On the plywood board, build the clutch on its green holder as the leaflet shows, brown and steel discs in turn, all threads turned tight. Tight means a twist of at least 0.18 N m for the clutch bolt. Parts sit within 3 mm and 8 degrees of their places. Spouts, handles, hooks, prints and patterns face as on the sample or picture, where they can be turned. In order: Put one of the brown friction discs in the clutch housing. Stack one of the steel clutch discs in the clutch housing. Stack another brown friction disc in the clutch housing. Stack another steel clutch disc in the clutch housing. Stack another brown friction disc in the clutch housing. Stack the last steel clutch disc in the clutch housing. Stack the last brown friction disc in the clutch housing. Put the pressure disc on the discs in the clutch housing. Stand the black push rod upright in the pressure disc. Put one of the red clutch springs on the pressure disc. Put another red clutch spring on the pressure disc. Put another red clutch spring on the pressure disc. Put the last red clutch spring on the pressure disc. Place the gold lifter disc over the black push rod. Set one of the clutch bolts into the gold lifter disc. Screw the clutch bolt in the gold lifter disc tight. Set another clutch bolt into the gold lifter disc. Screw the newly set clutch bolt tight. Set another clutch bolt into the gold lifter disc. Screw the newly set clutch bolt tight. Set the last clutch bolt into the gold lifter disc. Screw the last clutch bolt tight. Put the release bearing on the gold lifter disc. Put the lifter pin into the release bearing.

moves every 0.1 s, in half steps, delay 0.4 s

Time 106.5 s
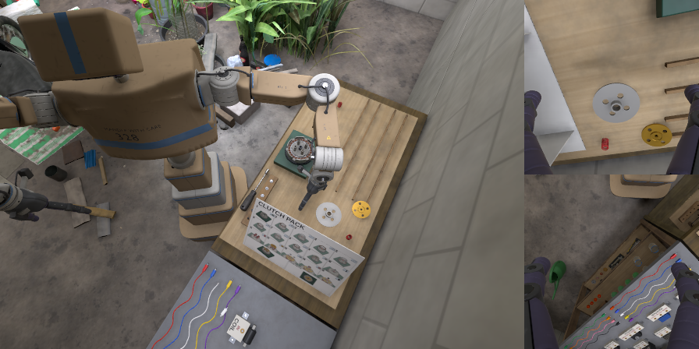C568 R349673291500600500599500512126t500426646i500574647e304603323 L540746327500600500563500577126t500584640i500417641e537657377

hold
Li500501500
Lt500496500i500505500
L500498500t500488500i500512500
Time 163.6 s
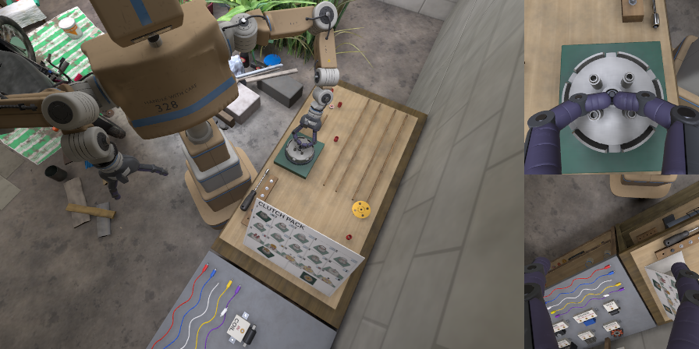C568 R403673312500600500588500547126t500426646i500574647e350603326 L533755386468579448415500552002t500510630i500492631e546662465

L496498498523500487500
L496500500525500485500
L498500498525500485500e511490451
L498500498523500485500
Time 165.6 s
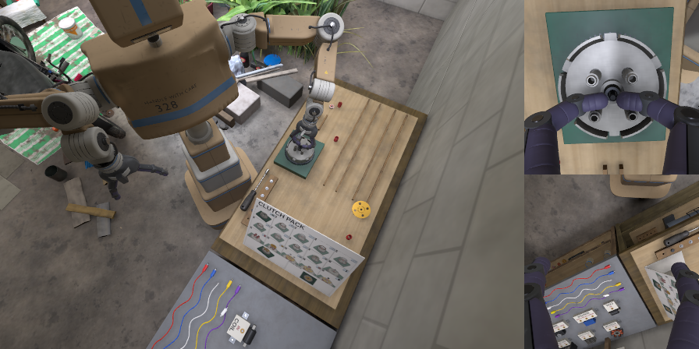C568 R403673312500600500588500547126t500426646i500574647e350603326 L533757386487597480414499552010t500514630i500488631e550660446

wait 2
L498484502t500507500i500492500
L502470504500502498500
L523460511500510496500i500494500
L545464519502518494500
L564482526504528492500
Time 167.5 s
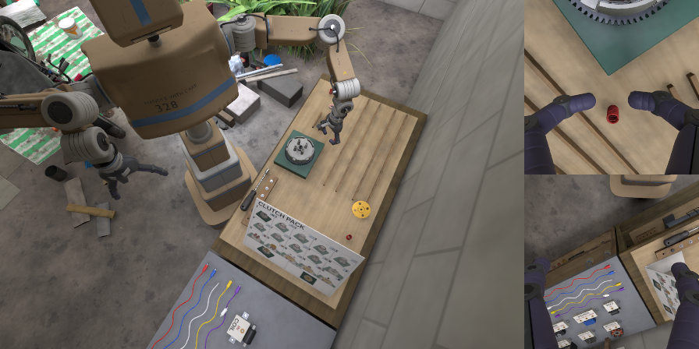C568 R403673312500600500588500547126t500426646i500574647e350603326 L567762399495600495459502591031t500524630i500477631e550659442

L504498504500502498500
hold
hold
L496508500
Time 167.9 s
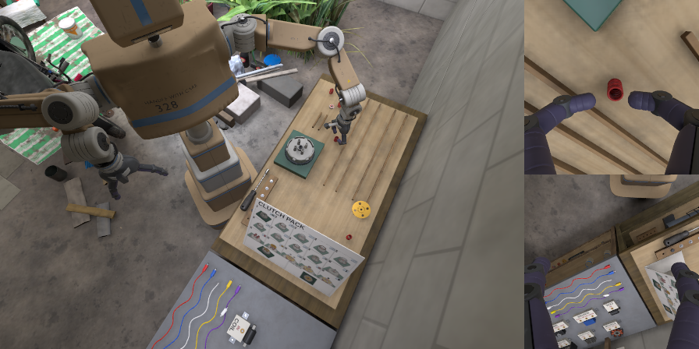C568 R403673312500600500588500547126t500426646i500574647e350603326 L578769404499600501475499597031t500524630i500477631e549663435

L494520500
L494522502
L496518502
L496512500
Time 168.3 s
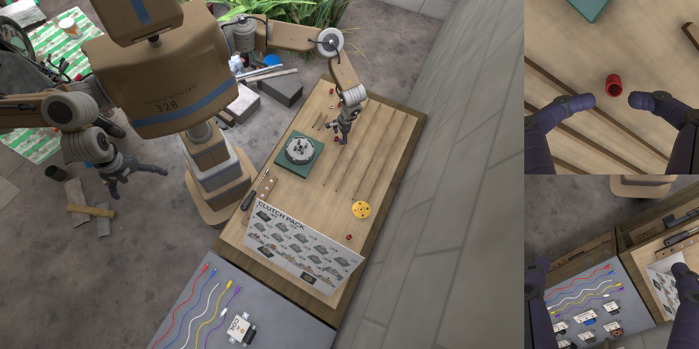C568 R403673312500600500588500547126t500426646i500574647e350603326 L579769404500600501476499597031t500524630i500477631e549664435

L496510500
L496504500
hold
hold
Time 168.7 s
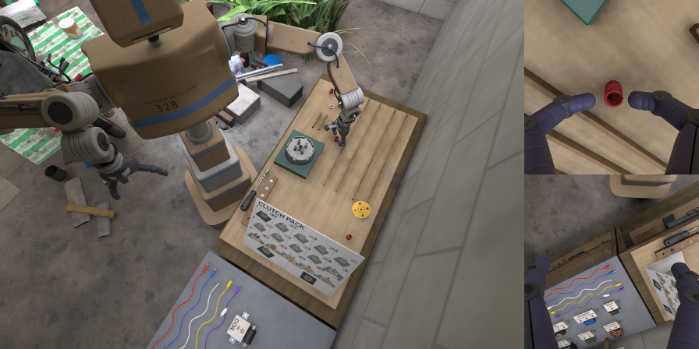C568 R403673312500600500588500547126t500426646i500574647e350603326 L579773404500600501476499597031t500524630i500477631e549667433

hold
Lt500494500i500505499
hold
Lt500495500i500505500
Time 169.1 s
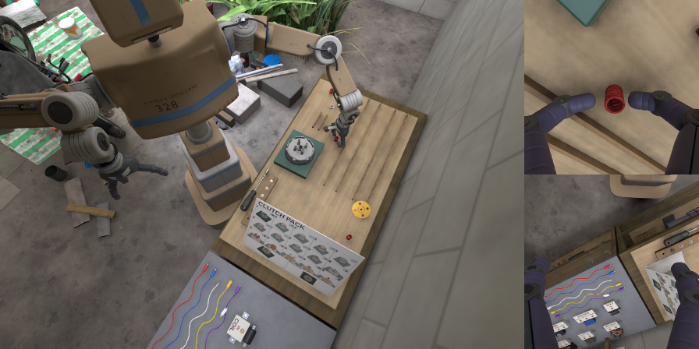C568 R403673312500600500588500547126t500426646i500574647e350603326 L579776404500600501476499597031t500524630i500477631e548668433

Lt500497500i500505500
Li500505500
Lt500503500i500505500
Lt500501499i500501499
Lt500499499i500503498
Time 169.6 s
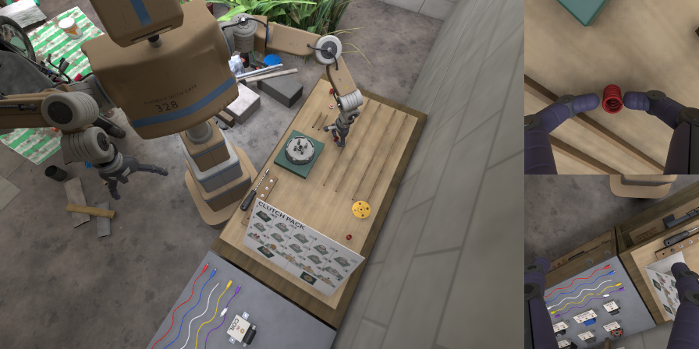C568 R403673312500600500588500547126t500426646i500574647e350603326 L579776404500600501476499597021t500518630i500481630e548668433

Li500501499
Lt500497499i500502499
hold
hold
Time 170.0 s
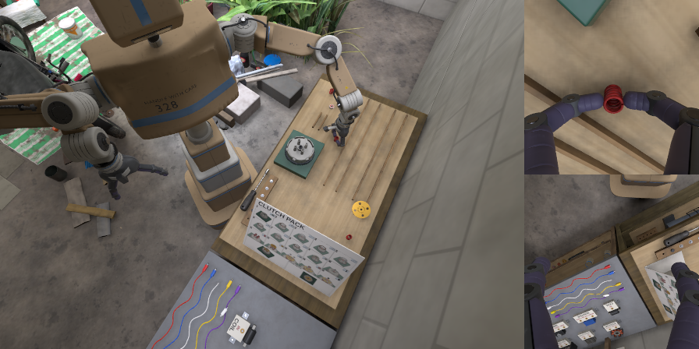C568 R403673312500600500588500547126t500426646i500574647e350603326 L579776404500600501476499597018t500520630i500485631e548668433

L498484502t500498500
L496468500
L490444499i500503499
L480428495
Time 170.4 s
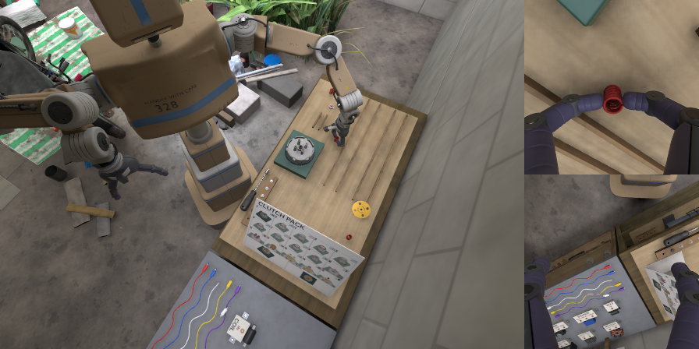C568 R403673312500600500588500547126t500426646i500574647e350603326 L579776404500600501476499597016t500518629i500485630e548668433

L453428485t500498499
L426436472t500497499i500504499
L410446467i500505498
L404452465t500496498
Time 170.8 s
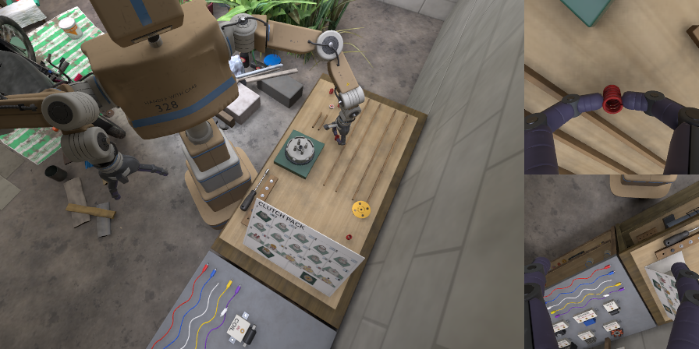C568 R403673312500600500588500547126t500426646i500574647e350603326 L578770404500600500476500597016t500517630i500485630e549664436

L402456463i500506497
L400460464
L400468464
L400478464
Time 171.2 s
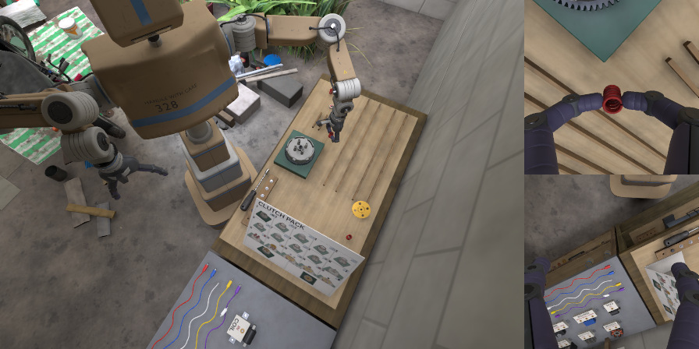C568 R403673312500600500588500547126t500426646i500574647e350603326 L566757399501600500476500597015t500517630i500485630e550657442

Re506500500 L402486465e493492438
L416494471
L435502478
L459508486
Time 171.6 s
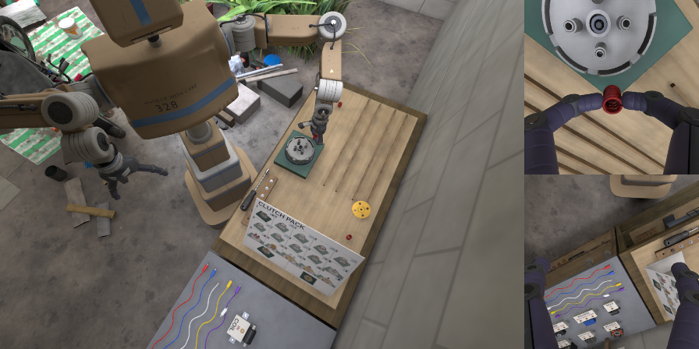C568 R403673312500600500588500547126t500426646i500574647e350603326 L546749392501600500476500597015t500517630i500485630e550655438

L480504495
L492500498
hold
hold
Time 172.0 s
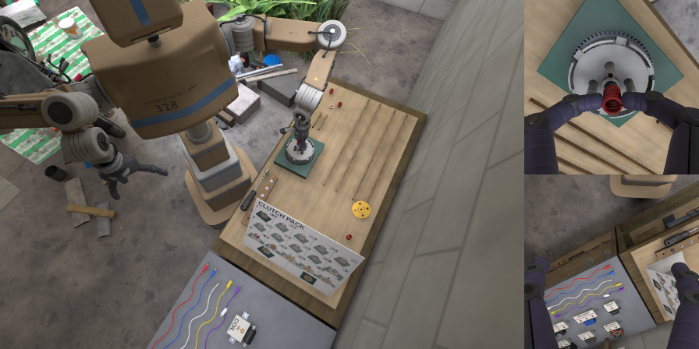C568 R403673312500600500588500547126t500426646i500574647e350603326 L529748385501600501476500597015t500517630i500485630e548654427

L498506502
L498514502
L498520502
L498520502
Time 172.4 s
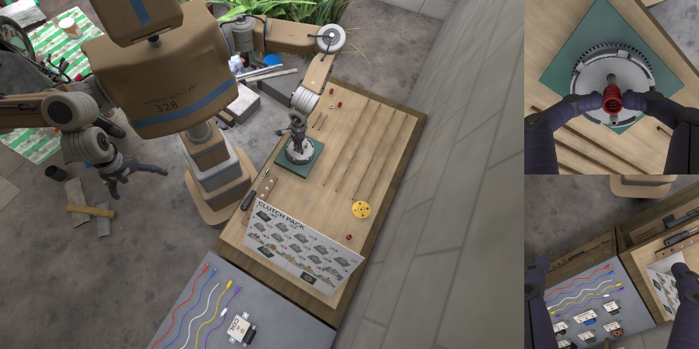C568 R403673312500600500588500547126t500426646i500574647e350603326 L526750384500600501476499597015t500517630i500485630e548655425

L498522502
L498522500
L498520500
L498518502
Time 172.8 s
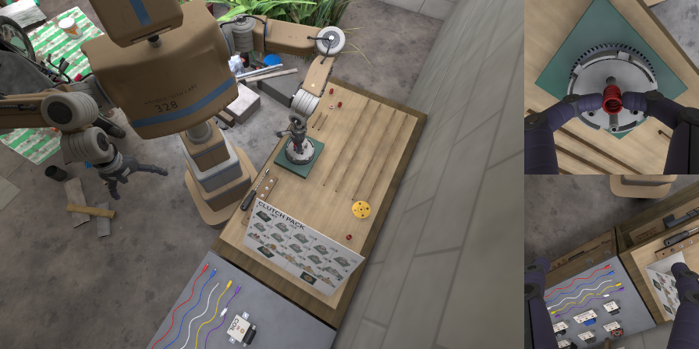C568 R403673312500600500588500547126t500426646i500574647e350603326 L526753384500600501476499597015t500517630i500485630e548657425

L498508502
hold
hold
Lt500497499i500505498
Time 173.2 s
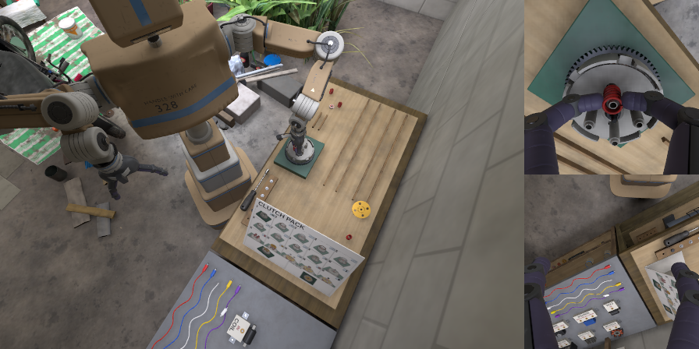C568 R403673312500600500588500547126t500426646i500574647e350603326 L526758384500600501476499597015t500517630i500485630e548660424

Lt500499500i500502500
Lt500501500i500499500
Lt500503500i500497500
Lt500505500i500495499
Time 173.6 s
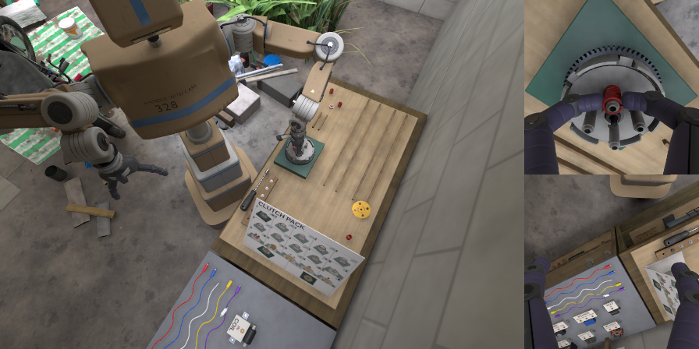C568 R403673312500600500588500547126t500426646i500574647e350603326 L526759384500600501476499597015t500517630i500485630e547660424

Lt500507501i500493500
Lt500504500
Lt500501500i500497500
Li500499500
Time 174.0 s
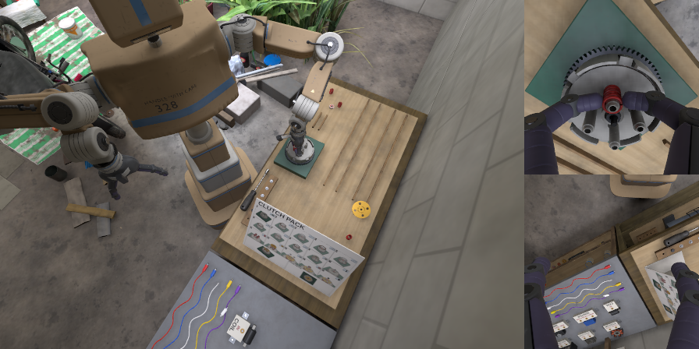C568 R403673312500600500588500547126t500426646i500574647e350603326 L526759384500600501476499597019t500519630i500483631e547660424

hold
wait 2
L498486500t500501500i500499500
L498472502
L509454516
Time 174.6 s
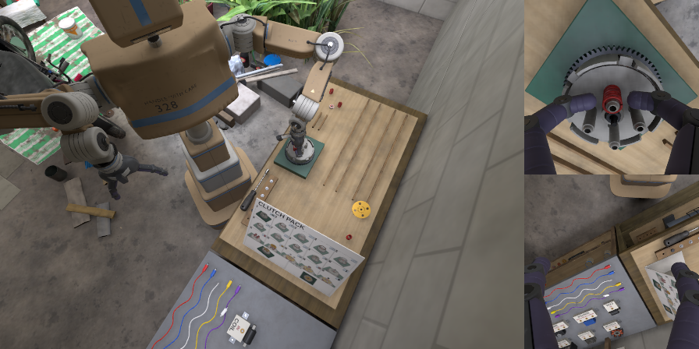C568 R403673312500600500588500547126t500426646i500574647e350603326 L526759384500600501476499597029t500523630i500478631e547660424

L522448531
L543466554
L562492573e511490584
L571508584
L571514584
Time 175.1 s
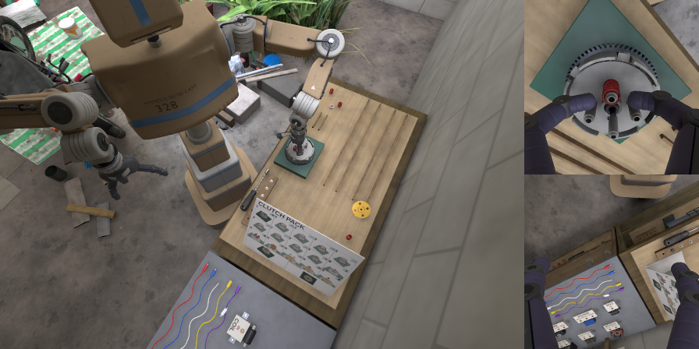C568 R403673312500600500588500547126t500426646i500574647e350603326 L527756385500600500476500597030t500524630i500477631e548658426

L569518582
L567518578
L567520580
L567522580
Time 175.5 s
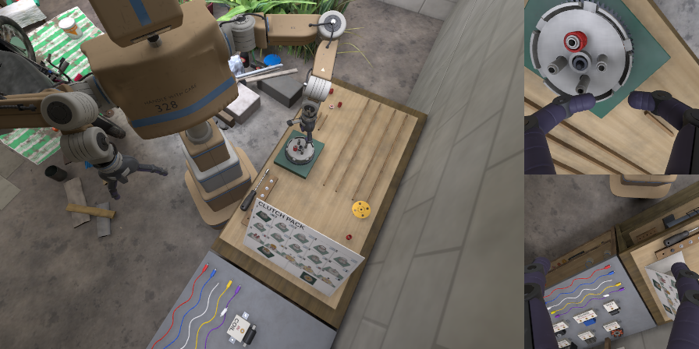C568 R403673312500600500588500547126t500426646i500574647e350603326 L537751396500600500476500597031t500524630i500477631e550655444

L569524580
L569524580
L567524580
L567522580
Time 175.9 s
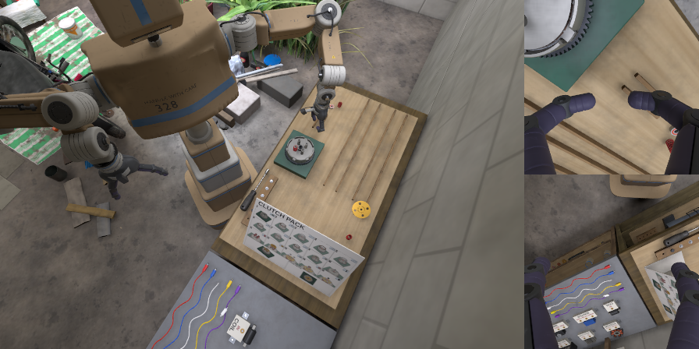C568 R403673312500600500588500547126t500426646i500574647e350603326 L554756415499600500476500597031t500524630i500477631e548658460

L569522580
L567522580
L562522575
L554518563
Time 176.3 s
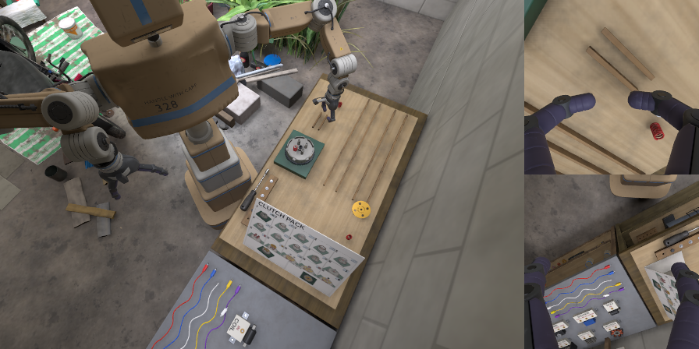C568 R403673312500600500588500547126t500426646i500574647e350603326 L569761432499600500476499597031t500524630i500477631e545659468

L541512548
L524506531
L511500515
hold
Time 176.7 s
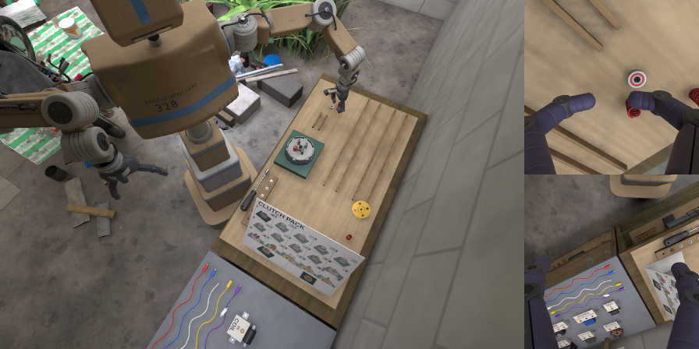C568 R403673312500600500588500547126t500426646i500574647e350603326 L583767448499600500476499597031t500524630i500477631e546661467

hold
hold
hold
L496508502
